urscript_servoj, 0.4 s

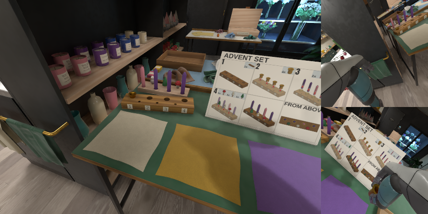R joints 118 97 -72 126 73 -69 42, 592 -507 144, 1 0 -100, 99 -17 1, 21, tips 21 38 152, 30 78 154, 6 80 154. L joints -2 55 75 129 82 -94 5, 409 599 154, 0 0 -100, -100 0 0, 119, tips 21 13 152, 30 -130 154, 6 -130 154. Torso joints 283. Base. Head 4 37. Camera 263 6 446, 80 6 -60, 7 -100 0
servoj([2.0661, 1.6954, -1.2644, 2.1939, 1.2665, -1.1981, 0.7271]) # right
rq_move(210) # right
set_thumb([0.021, 0.038, 0.152]) # right
set_index([0.030, 0.078, 0.154]) # right
set_middle([0.006, 0.080, 0.154]) # right
servoj([-0.0271, 0.9606, 1.3142, 2.2537, 1.4302, -1.6416, 0.0872]) # left
rq_move(0) # left
set_thumb([0.021, 0.013, 0.152]) # left
set_index([0.030, -0.130, 0.154]) # left
set_middle([0.006, -0.130, 0.154]) # left
set_torso([0.283])
set_base([0.000, 0.000, 0.0000])
set_head([0.0692, 0.6465])

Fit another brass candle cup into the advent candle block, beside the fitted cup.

servoj([2.0369, 1.5661, -1.2141, 2.2829, 1.2282, -1.2588, 0.8418]) # right
rq_move(242) # right
set_thumb([0.023, 0.053, 0.148]) # right
set_index([0.029, 0.068, 0.151]) # right
set_middle([0.006, 0.075, 0.152]) # right
set_base([0.000, 0.000, -0.0001])
set_head([0.0702, 0.6462])
